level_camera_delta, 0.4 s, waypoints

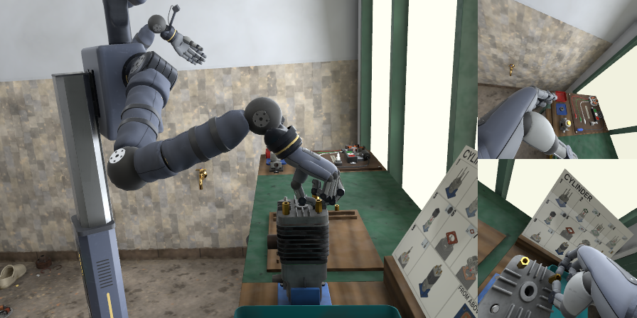R 142 329 806, -1 100 0, 99 1 -17, 2, tips 17 34 106, 19 58 108, 7 45 63, -10 42 56, -22 41 51. L -158 21 1868, 82 54 -17, 1 -32 -95, 96, tips 15 12 123, 21 -106 124, 4 -106 125, -13 -107 122, -28 -104 102. Base. Camera 576, -2 26 97, 100 7 0

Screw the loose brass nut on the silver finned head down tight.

R498501503500603500498t501507496i502491494m500500500r500500500l501499501 L501500500 B500500500
